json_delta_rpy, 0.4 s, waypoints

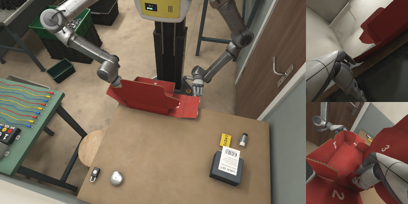R 502 -68 897, 0 1 -100, 14 99 1, 0, tips 17 43 133, 18 56 135, 7 49 68, -11 47 60. L 377 275 809, 88 13 -45, -45 -6 -89, 73, tips 9 10 133, 16 -112 134, 7 -47 81, -11 -43 71. Base. Camera 1036 279 1808, -49 -21 -84, -28 96 -7

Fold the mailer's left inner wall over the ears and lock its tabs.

{"right": {"position": {"x": 0.3, "y": -2.0, "z": -10.0}, "rotation": {"roll": -0.5, "pitch": 1.0, "yaw": -0.1}, "thumb": {"thumb_x": 3.0, "thumb_y": 26.3, "thumb_z": -11.9}, "index": {"index_x": 5.9, "index_y": -27.4, "index_z": -14.8}, "middle": {"middle_x": 0.0, "middle_y": -0.8, "middle_z": 0.6}, "ring": {"ring_x": 0.1, "ring_y": 0.2, "ring_z": 0.2}}, "left": {"position": {"x": -3.8, "y": -20.3, "z": 69.3}, "rotation": {"roll": -0.9, "pitch": 9.3, "yaw": -5.5}, "grip": 0.71, "thumb": {"thumb_x": -0.2, "thumb_y": -0.7, "thumb_z": 0.0}, "index": {"index_x": -0.1, "index_y": -0.8, "index_z": 0.2}, "middle": {"middle_x": -0.8, "middle_y": 0.0, "middle_z": -0.2}, "ring": {"ring_x": 0.0, "ring_y": 0.0, "ring_z": -0.3}}, "base": {"forward": 0.1, "left": -0.1, "turn_left": 0.0}}
